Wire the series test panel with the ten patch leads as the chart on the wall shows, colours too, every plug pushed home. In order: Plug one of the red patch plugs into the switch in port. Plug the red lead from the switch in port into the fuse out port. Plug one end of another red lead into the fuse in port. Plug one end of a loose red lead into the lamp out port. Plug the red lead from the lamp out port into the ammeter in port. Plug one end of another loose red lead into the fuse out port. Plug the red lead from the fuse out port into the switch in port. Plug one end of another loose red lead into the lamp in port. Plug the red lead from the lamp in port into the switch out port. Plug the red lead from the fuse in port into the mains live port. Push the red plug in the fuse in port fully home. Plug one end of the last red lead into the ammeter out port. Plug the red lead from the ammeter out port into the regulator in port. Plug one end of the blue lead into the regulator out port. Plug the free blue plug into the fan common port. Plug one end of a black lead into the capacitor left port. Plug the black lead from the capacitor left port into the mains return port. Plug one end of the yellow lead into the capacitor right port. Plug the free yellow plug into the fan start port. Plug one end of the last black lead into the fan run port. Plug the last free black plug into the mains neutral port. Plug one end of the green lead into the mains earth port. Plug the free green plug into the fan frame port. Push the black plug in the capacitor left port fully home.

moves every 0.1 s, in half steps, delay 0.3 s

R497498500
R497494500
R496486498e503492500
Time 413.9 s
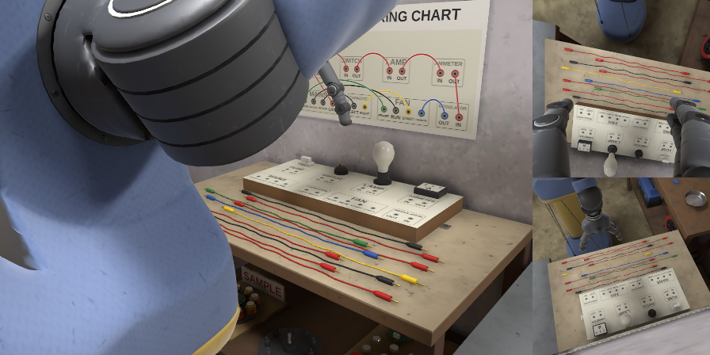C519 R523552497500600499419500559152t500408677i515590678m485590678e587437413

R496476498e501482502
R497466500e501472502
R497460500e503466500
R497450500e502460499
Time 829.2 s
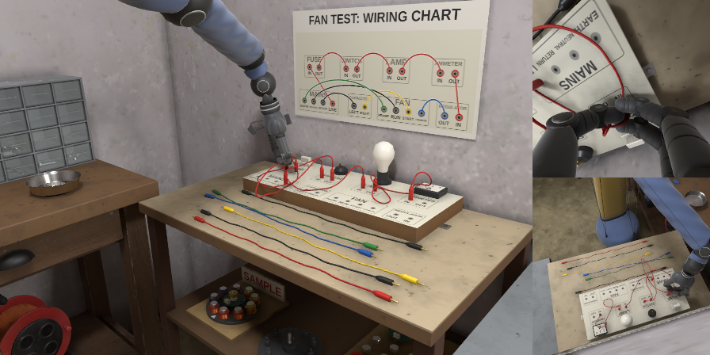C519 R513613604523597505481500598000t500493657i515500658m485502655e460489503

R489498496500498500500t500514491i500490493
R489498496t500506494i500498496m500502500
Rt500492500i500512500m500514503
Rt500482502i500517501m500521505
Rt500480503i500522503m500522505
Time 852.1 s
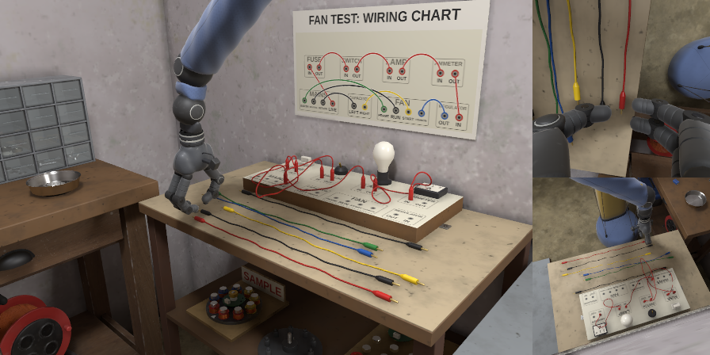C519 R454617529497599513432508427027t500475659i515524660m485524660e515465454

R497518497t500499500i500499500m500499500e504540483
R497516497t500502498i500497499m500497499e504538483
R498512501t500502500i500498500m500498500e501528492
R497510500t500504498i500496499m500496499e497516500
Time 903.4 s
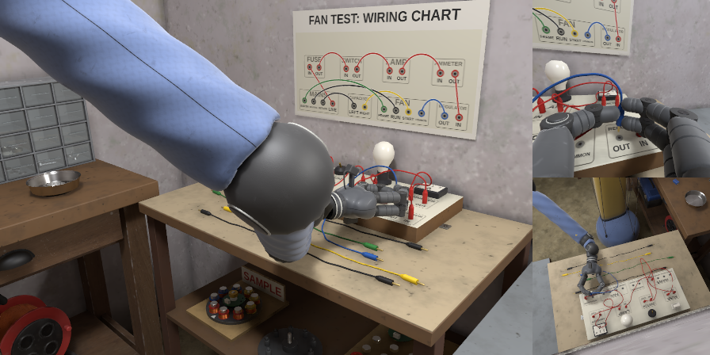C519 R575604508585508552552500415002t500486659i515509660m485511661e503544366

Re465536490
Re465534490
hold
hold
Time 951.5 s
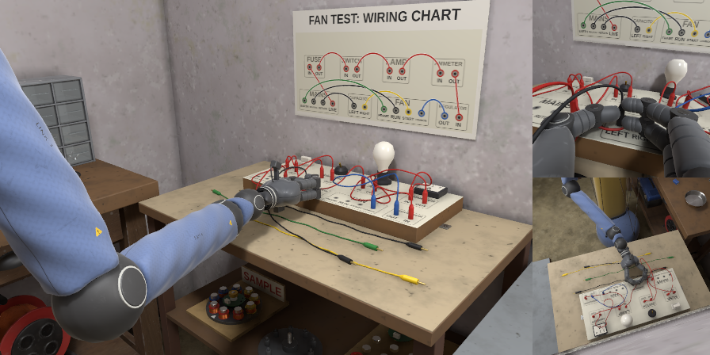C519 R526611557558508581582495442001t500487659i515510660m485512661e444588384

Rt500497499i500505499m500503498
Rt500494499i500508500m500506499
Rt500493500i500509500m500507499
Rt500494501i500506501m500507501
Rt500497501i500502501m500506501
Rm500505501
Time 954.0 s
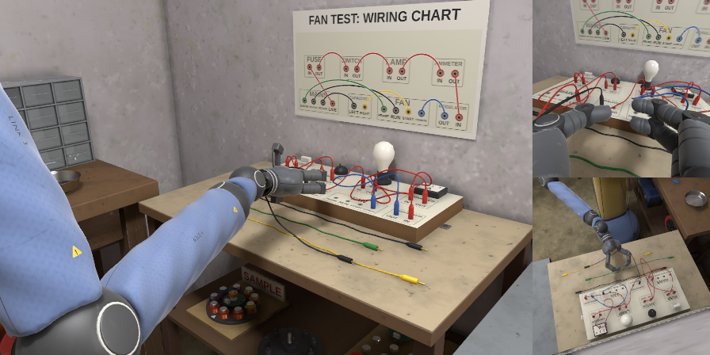C519 R524596525545522586589499454028t500474658i515524660m485525661e457576344

R524484451520446502500
R520488449518446503500
R517492446517446501500
R518494443515444503500
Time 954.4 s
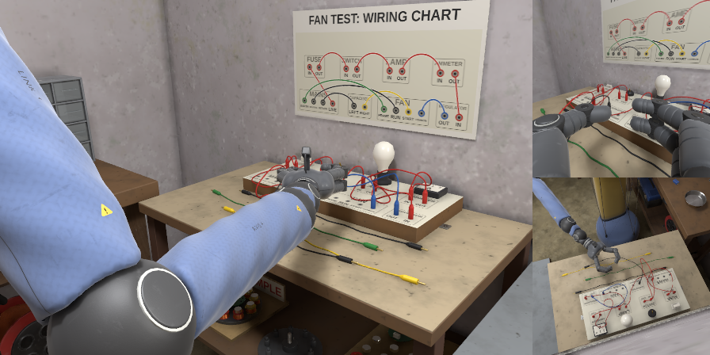C519 R529591514509507599599505490028t500474658i515525660m485525661e475559331

R515498446510448502500
R510498453506456500500
R507498458503462500500
R505500462500466500500
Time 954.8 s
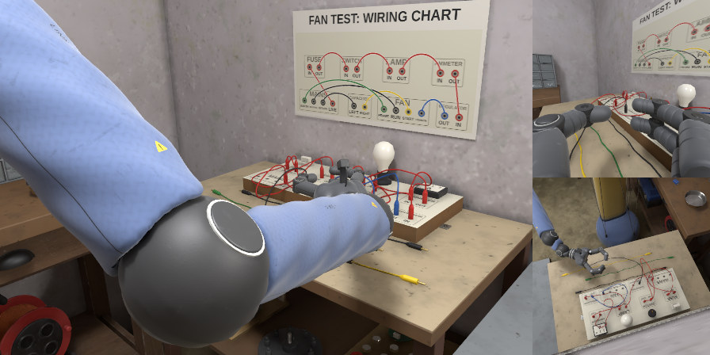C519 R532591502471496596595506529028t500474658i515525660m485525661e491546335

R503500466497470500500
R501500470496472498500
R501500470492474496500
R501500473491476495500
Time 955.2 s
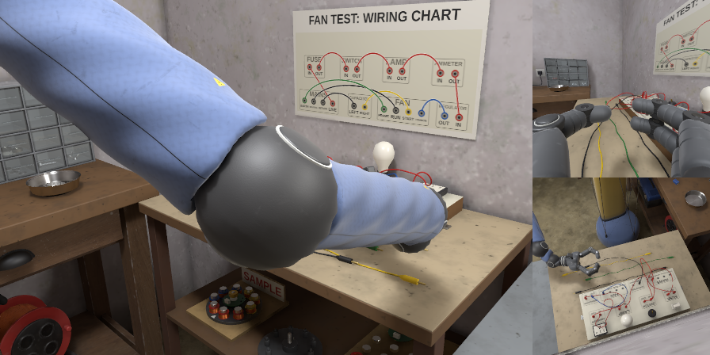C519 R532592494449495586585506552028t500474658i515525660m485525661e504534343

R499500474489478493500
R499500477486480493500
R499502477484482490500
R499502480483482489500
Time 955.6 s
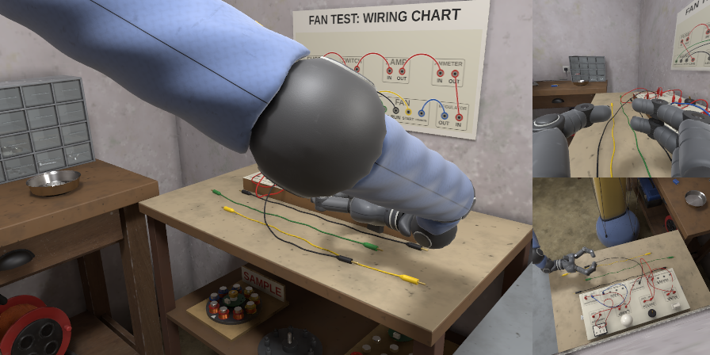C519 R532594488435502576576507565028t500474658i515525660m485525661e515522351

R499502480480482488500
R500502482477482485500
R502502480475482482500
R502504480468482477500
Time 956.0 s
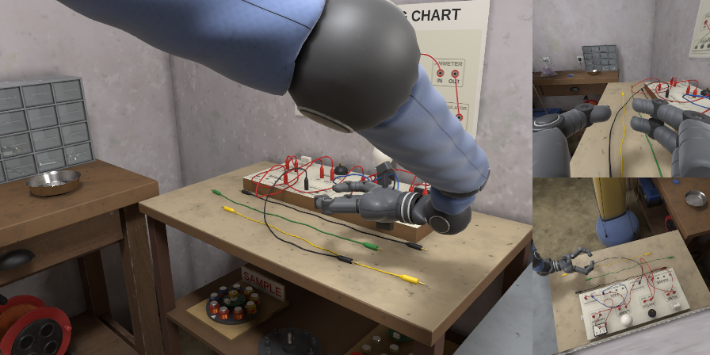C519 R532596483426516566568511573028t500474658i515525660m485525661e523509359

R502506480463484471500
R500508482459484464500
R499508483454486458500
R501508486453490453500
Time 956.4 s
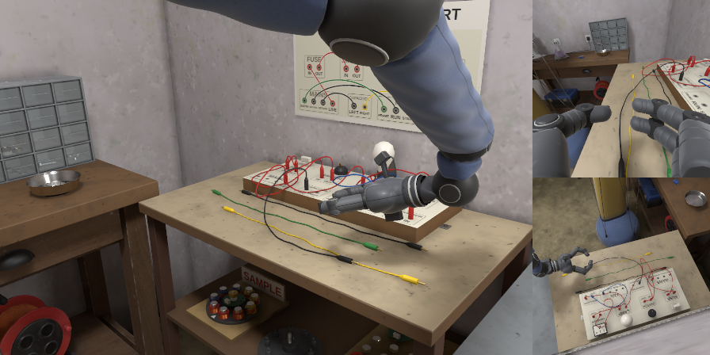C519 R533599478424541551561518577028t500474658i515525660m485525661e529494365

R502510490456494451500e513454525
R502512493460498450500e511462522
R505514496463500447500e510474531
R505516496464502444500e507482536
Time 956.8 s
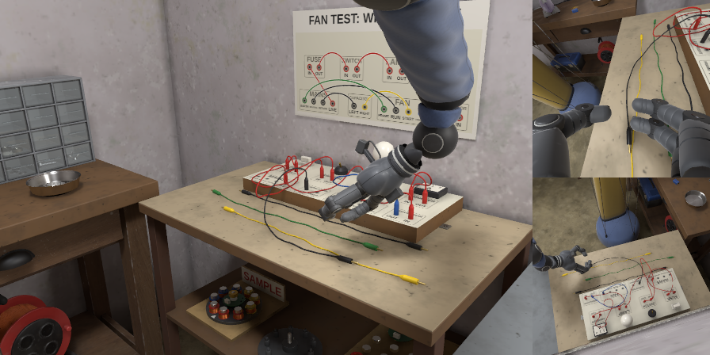C519 R534603474441576526563523574028t500474658i515525660m485525661e532483367

R504518499468504443500e506488545
R504520502473506447500
R503520503479506453500
R500520503485504463500
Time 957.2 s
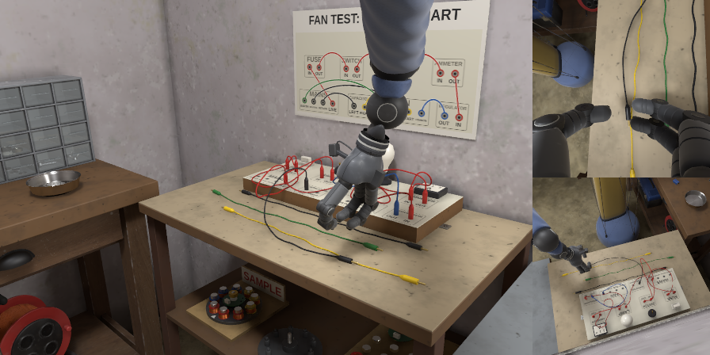C519 R536609472476597504572514568028t500474658i515525660m485525661e533478372

R500518503489502475500
R501514502494500484500
R498510501498500491500
R497504500
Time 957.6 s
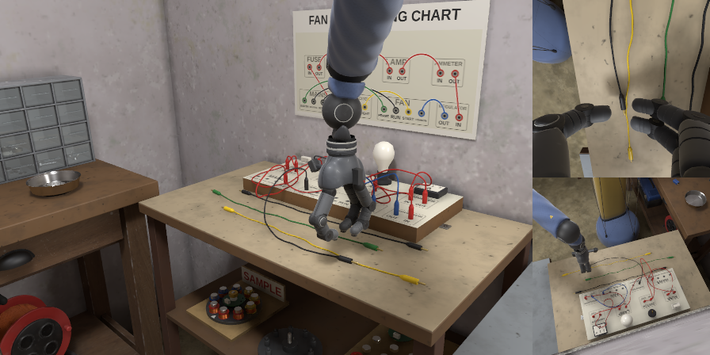C519 R538614472503600493576502565028t500474658i515525660m485525661e533480381

R498500501
hold
hold
hold
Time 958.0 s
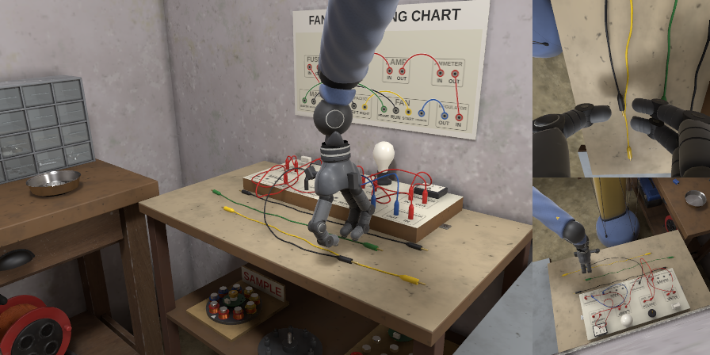C519 R538616472507599492576500565028t500474658i515525660m485525661e533481382

hold
R496506498499488498500t500506500i500495499m500494499
R496516498499474498500
R496520498500470500500i500495500
R497520497500472500500t500503500i500495500m500495500e500502503
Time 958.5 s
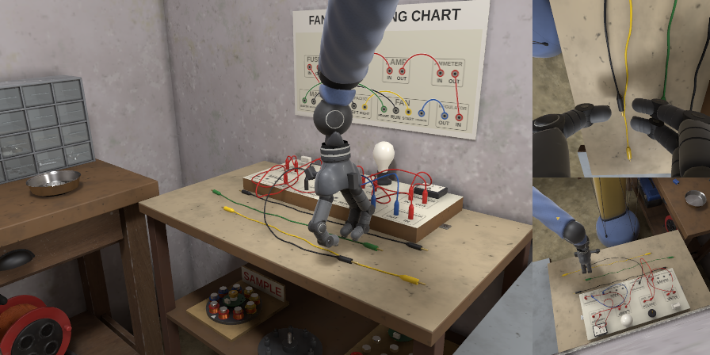C519 R538617472508599492574500568027t500475658i515524660m485524661e533481383

R497520497500484500500t500502500
R497520500t500498500i500499500m500500501
R496520498t500502498i500497499m500497499
R497516497t500502500i500499500m500499500
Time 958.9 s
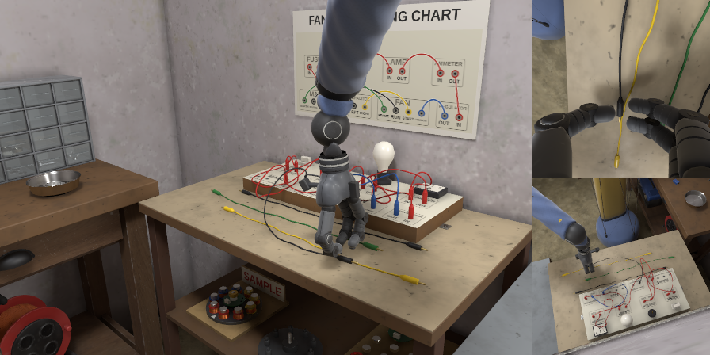C519 R538622472509599493560500580015t500480659i515518660m485517660e533482384

R499510498t500503499i500497499m500497499
R497508500t500506497i500495497m500494497
R497504500t500500501i500501501m500501500
Rm500502501
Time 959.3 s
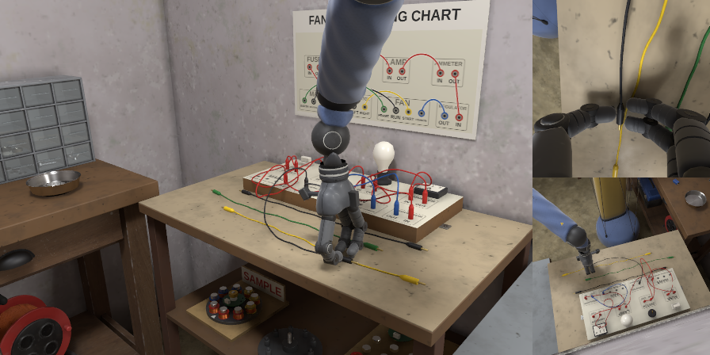C519 R538626472508599493560500580011t500482658i515516659m485516660e532484385

Ri500503504
Rt500504501i500498503m500496501
Rt500505500
R496502498t500506500i500497502
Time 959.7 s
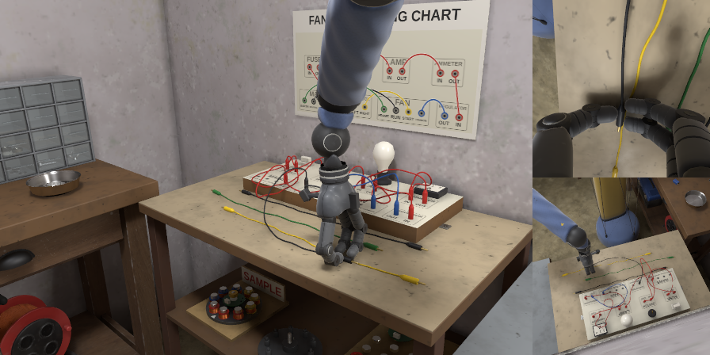C519 R538627472508599493560500580010t500483659i515514658m485516660e532485385

Rt500499500i500502502m500495500
Rt500503498i500499500m500497498
Rt500510493i500493497m500492495
Rt500516490i500488495m500488492
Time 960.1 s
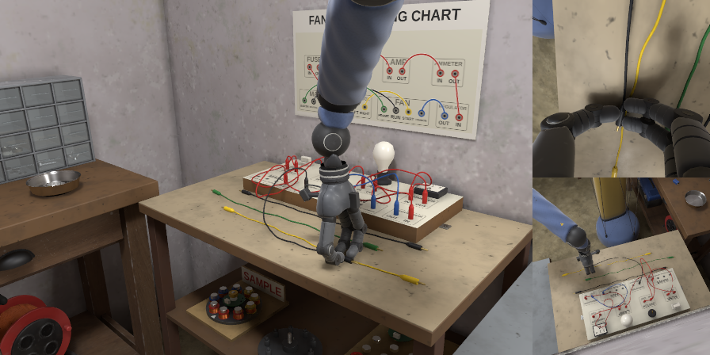C519 R539627472508599494560500580004t500486659i515513659m485512661e532484385

Rt500517489i500487495m500486492
hold
hold
Ri500488494
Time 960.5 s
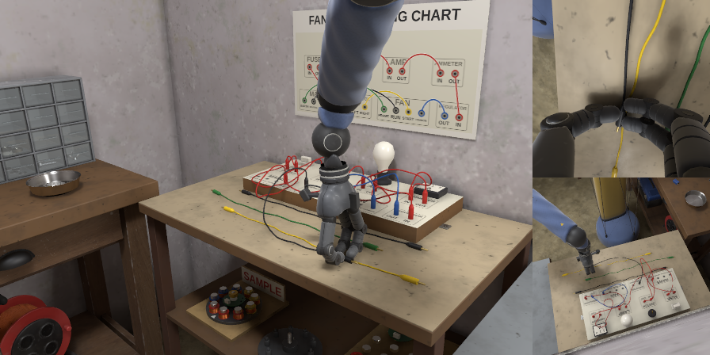C519 R539627472508599494560500580003t500487659i515512658m485512660e532484385

Rt500516489m500485492
hold
R496500495
R496492495
R495482497
R497470500
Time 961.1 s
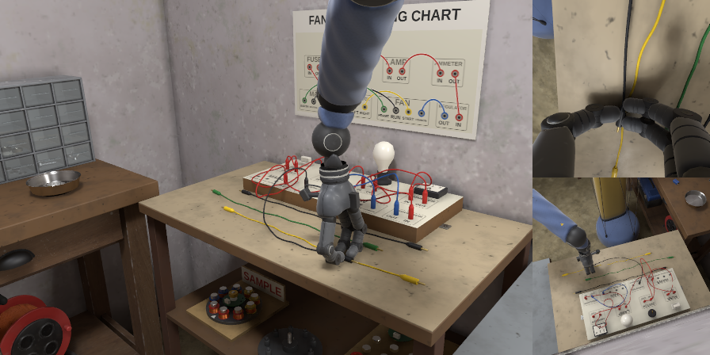C519 R539627472508599494560500580002t500487659i515512658m485512660e532484385

R497468500
R497478500
R496490501
hold
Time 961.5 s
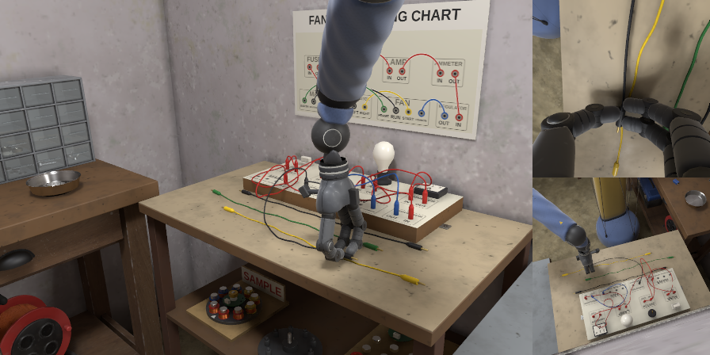C519 R539623472509599494560500580002t500487659i515512659m485512660e533482383

R497496500
hold
hold
hold
